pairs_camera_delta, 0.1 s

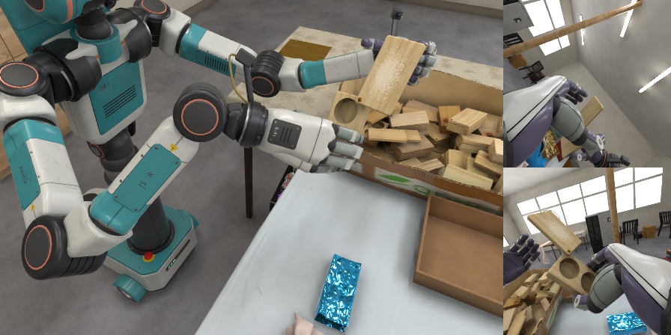R 138 -49 530, 68 3 73, 68 35 -65, 50, tips 15 13 122, 21 79 123, 4 79 123, -13 79 120, -28 74 108. L 233 -199 556, -76 10 -64, -63 -38 68, 80, tips 15 0 122, 21 -96 121, 4 -95 123, -12 -96 120, -28 -91 103. Camera 673, -1 -70 -71

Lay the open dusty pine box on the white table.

R: position x=-13 y=+22 z=+21 rotation rx=-6.0 ry=-6.0 rz=+3.9 grip=-14 thumb thumb_x=+0 thumb_y=+19 thumb_z=-4 index index_x=+0 index_y=-12 index_z=-1 middle middle_x=+0 middle_y=-8 middle_z=-1 ring ring_x=+0 ring_y=-3 ring_z=+0 little little_x=+0 little_y=+1 little_z=+0 | L: position x=-3 y=-31 z=+2 rotation rx=+0.0 ry=+0.0 rz=+0.1 grip=+5 thumb thumb_x=+0 thumb_y=+2 thumb_z=+0 index index_x=+0 index_y=-1 index_z=+0 middle middle_x=+0 middle_y=-2 middle_z=+0 ring ring_x=+0 ring_y=-1 ring_z=-1 little little_x=-1 little_y=-4 little_z=-2
